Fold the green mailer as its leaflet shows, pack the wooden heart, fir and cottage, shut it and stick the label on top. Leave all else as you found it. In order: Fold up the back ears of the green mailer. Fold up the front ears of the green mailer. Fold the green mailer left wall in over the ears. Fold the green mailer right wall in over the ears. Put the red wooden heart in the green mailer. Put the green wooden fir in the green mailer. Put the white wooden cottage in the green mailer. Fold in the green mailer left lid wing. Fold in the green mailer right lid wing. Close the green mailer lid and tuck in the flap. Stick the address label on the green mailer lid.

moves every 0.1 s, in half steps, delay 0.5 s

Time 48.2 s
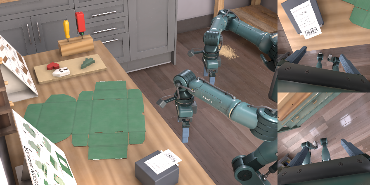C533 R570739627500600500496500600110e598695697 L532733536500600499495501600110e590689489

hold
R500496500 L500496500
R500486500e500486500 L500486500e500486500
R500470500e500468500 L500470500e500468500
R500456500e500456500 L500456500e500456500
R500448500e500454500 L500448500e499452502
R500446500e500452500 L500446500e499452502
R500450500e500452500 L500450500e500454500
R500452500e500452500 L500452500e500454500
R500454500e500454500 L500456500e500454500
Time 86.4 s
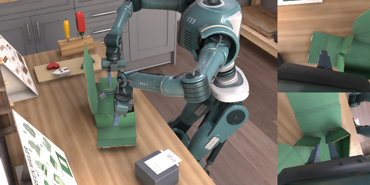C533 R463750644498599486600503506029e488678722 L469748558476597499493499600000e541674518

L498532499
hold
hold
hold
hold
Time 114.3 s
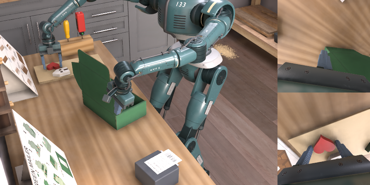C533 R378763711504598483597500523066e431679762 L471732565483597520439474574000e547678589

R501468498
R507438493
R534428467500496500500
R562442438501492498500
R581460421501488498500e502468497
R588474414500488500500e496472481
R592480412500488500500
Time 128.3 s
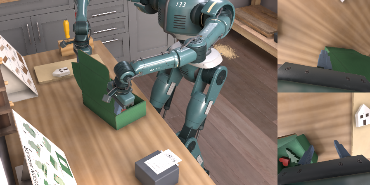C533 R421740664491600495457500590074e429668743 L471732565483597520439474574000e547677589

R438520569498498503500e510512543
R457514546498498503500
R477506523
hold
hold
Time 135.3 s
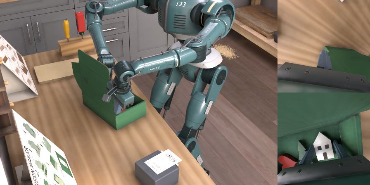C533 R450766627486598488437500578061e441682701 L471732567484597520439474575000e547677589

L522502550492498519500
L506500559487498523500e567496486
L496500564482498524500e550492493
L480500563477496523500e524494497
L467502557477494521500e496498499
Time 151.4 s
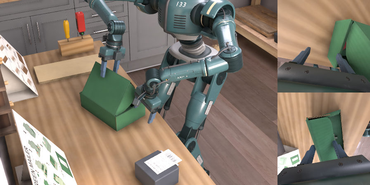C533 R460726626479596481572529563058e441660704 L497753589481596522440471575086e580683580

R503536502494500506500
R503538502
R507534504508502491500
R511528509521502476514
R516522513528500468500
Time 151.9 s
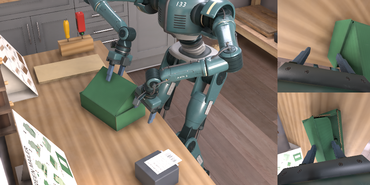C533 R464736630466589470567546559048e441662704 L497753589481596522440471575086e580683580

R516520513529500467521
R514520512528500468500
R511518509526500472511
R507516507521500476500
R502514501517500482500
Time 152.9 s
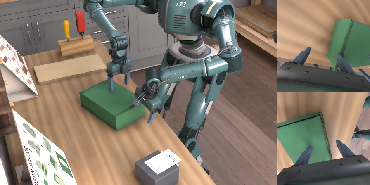C533 R470748635497600497575504566080e440673702 L497753589481596522440471575086e580683580

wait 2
R498478499501502498500 L507492497494502494500
R495452497501506498460 L512462493492506494460
R478440493500528500460e498462511 L520442473476520501460
R461452493500552500460 L535444451461536508460
R449470490500564500460 L541460438456546509466
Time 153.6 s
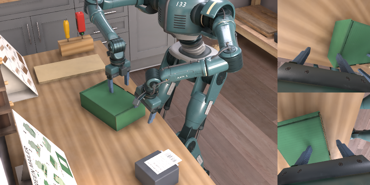C533 R470749635499600499575501566080e440673702 L497753589481596522440471575086e580683580

R446484488501566498463 L541472434455548511500
R449492490500564500500 L539478437456548512500
R448494492499564502500 L541478438456548512500
R447496494499564502500 L541480438455548511500
R446498495500564500500 L540482435453548510500
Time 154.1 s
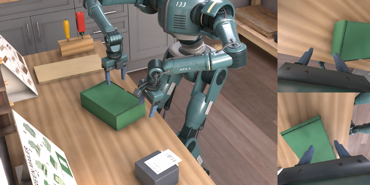C533 R464738634500600499590500544058e440667704 L502742582481598506456486589060e588677580

R445502497499564502500 L544484430454548508500
R445504500499564502500 L546488427454546508500
R442504500499564502500 L549496422451544506500
R445502500497562501500 L550502420450544503500
R457502500497550501500 L551502419450542503500
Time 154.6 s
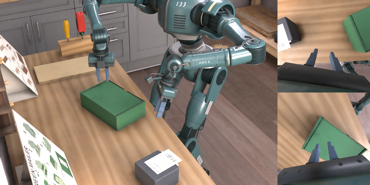C533 R450735631500600499599500486025e439667705 L513736565467592478499523597040e607677584

R470502502499534502500e501494503 L550506418450542503500
R486502500499518502500 L536520416453540502500
L518534418459536504500
L495540439474522502500
L478536464e462504475
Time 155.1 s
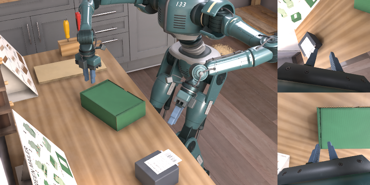C533 R435736631499600498575499434025e438668707 L526734545449575458534562571040e625679592

R499500502 L480522487497500501500e470498480
Le487500494
L500500500
hold
hold
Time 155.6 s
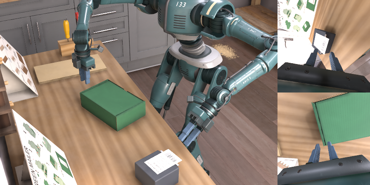C533 R433736631498600498567499425025e438667707 L531742526435559453547581535040e623680591

hold
hold
hold
hold
R502500501
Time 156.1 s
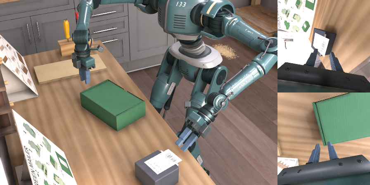C533 R432736631498600498567499426025e438667707 L529743525435559452547581535040e622680590

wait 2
R500500500
hold
L498502499
L491508496
L483516493
R500500500 L473522487500502500500
L469524482
L473520482
L483514489
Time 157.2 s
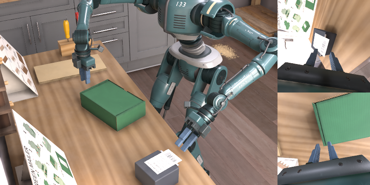C533 R433736631498600498567499426025e438667707 L528744525435559452547581535040e621681590

L492506494
hold
hold
L500500500500500500460
L500500500
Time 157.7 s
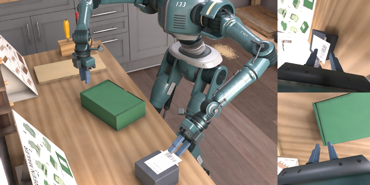C533 R433736631498600498567499426025e438667707 L522749521434559453547581535040e612682586

hold
hold
hold
hold
hold
hold
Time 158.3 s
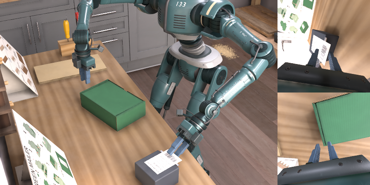C533 R433736631498600498567499426025e438667707 L522749521434559452547581535024e612683586

hold
hold
L502500501
L498478499
L490444493
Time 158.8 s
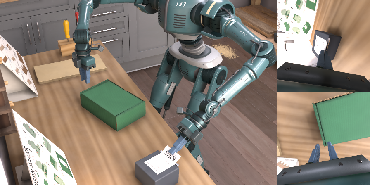C533 R433736632498600497567499426025e438667707 L521747520433556452546583533000e613682586

L482420488
L477416485
L473422482501500498500
Re500500500 L478438483e484480495
L484456487e486482496
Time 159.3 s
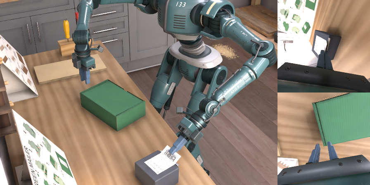C533 R433736631498600498567500426025e438667707 L521743520434558452547581534000e613680586

L492480494
L498494499
hold
hold
hold
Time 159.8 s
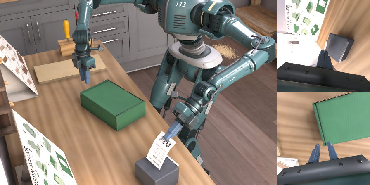C533 R433736631498600498567499426025e438667707 L515724516435559453548581535000e610675585

L486500524
L469500554500498500500
L453498582
L445500598500496500500
L443500604
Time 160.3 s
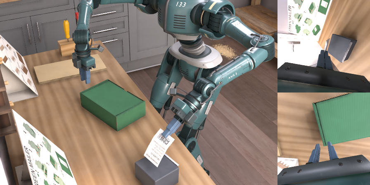C533 R433736631498600498567499426025e438667707 L514722516435559452548581535000e610675585

L441498607500496500500
L440498605
L442498603500496500500e447498486
L442500603e442496486
L440498605502498501500e427498488
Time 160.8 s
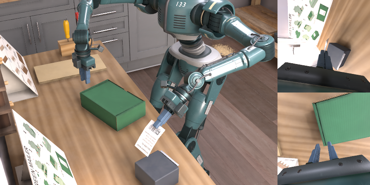C533 R433736631498600498567499426025e438667707 L504723534436559451547581536000e609675584

L441500607502498501500e418502489
L442500606500496500500e408502494
L442500606e402502500
L440500605500498500500e394504509
L440496605500496500500e389500515
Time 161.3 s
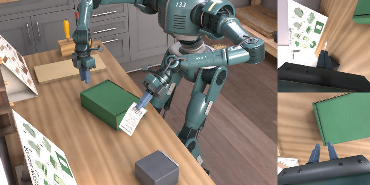C533 R433736631498600498567500426025e438667707 L488722562437559449546581537000e594675581

L441498607e384502527
L441498607500498500500e384504538
L445508605500498500500e388512546
L463526596e410520546
L487554585500498500500e428532544
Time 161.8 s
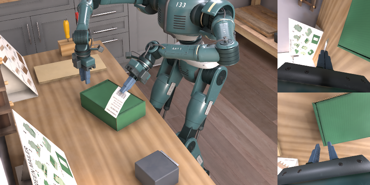C533 R433736631498600498567499426025e438667707 L473721590438559447545581538000e567676582

L516584563
L531596544
L530584527
L519560518
L509532508
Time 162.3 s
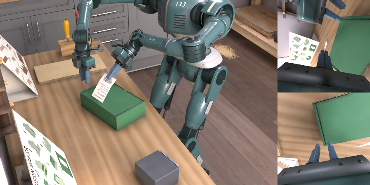C533 R433736631498600498567499426025e438667707 L460725617440559446544581539000e541680593

hold
hold
hold
hold
hold
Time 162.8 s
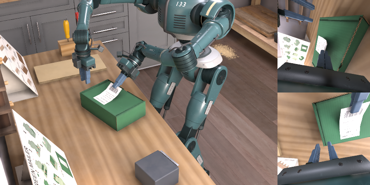C533 R433736631498600498567499426025e438667707 L466745626440558445543581539000e538692596

hold
R517504482
R533510462
R549514444502498501500
R556516434
R558522430
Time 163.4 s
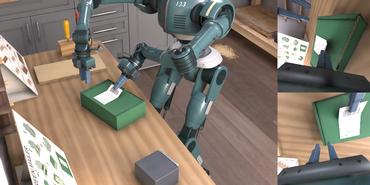C533 R433736631498600498567499426025e438667707 L466745626440559446544581539000e538692596

R555530435
R535536458
R513538484
R501534498
R501526498 L500500500500500500512
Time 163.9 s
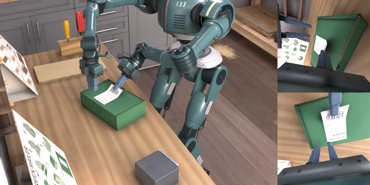C533 R445740617498600499567500426025e447671692 L466745626440559446544581539000e538692596

R500514500
R500514500
hold
L502502501
L509502508
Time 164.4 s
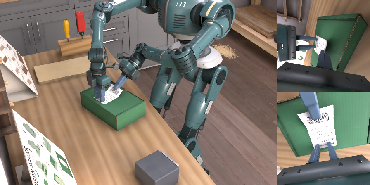C533 R450748612498600498567500426025e452677686 L466745626440558446543581539003e538692596

L519502515
L531502523e495502504
L540506526
L552510534
L558518539
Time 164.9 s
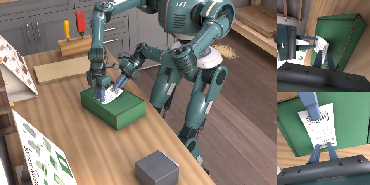C533 R450748612498600498567500426025e452677686 L467745627440558446543581539012e538692596

L543544529
L518564509e498534513
L492552490
L479524481
L484508485503498499500
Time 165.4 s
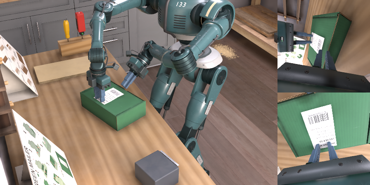C533 R450748612498600498567500426025e452677686 L479747636440558446544581539012e538696598

L493502493
hold
hold
hold
R503510502511500491500
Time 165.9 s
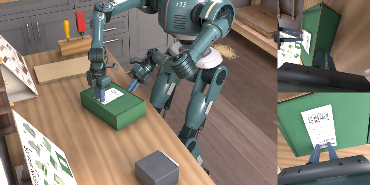C533 R450748612498600498567500426025e452677686 L479757635440559446543581540012e538700599

R507506507517500482500
R521506519514500486500
R532508528
R539508535
R541508536
R541508536
R541508536
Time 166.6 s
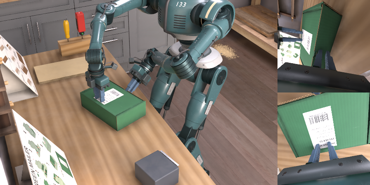C533 R450748612505600504567500426025e455679684 L479757635440559446543581540012e538700599

R538508537
R538506537
R538506537
R536506533
R530506527e493490510
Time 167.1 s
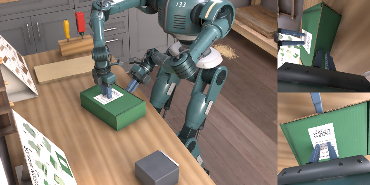C533 R459748620506600505567500426025e448675691 L478757635440559446543581540012e538700599

R520504520e497492505
R511494512e499492502
R503480507 L502498497500500500538
R493456507 L521488494503498499500
R481438514500500500540 L542474487510494499500
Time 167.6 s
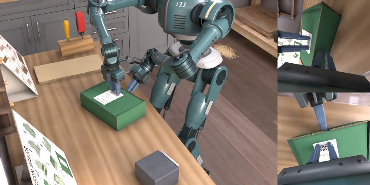C533 R468748628506600505567500426025e445672695 L479757635440559446543581540012e538700599

R458424527496500502540 L557458468523482501500
R437418540495500504540 L563448448535472502500e587468440
R421420546494500506534 L564442439542468502500e607460439
R419428547494500508500 L560442442542470502500e615460449
R434446538496500507500 L549454455533476500500e593468468
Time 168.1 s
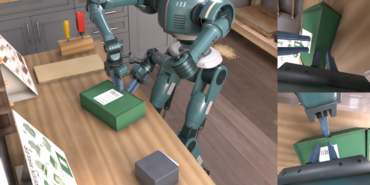C533 R469742631506600506567501426025e443667699 L481755634441560446543580542027e542699596

R454462527 L534468470523484501500e570478481
R477482513499500502500 L517486485512492501500e533486493
L504496493e511496498
R500500500
hold
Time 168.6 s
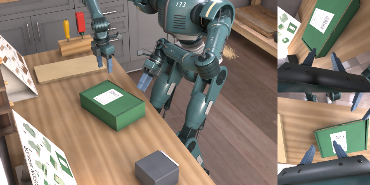C533 R451722642501600501567500426068e436657716 L497741620452576456527561574050e568690583

hold
hold
hold
hold
hold
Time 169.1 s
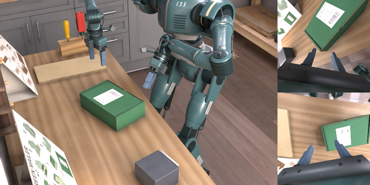C533 R447719644500600500567500426070e435656719 L500738618454579459523555580050e572688582

hold
hold
hold
hold
hold
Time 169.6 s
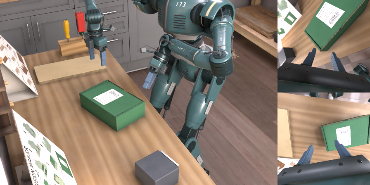C533 R447719644500600500567500426070e435656719 L500738618455579459523555580050e572688582

hold
hold
hold
hold
hold
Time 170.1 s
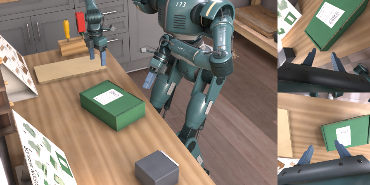C533 R447719644500600500567500426070e435656719 L500738618455579459523555580050e572688582

done
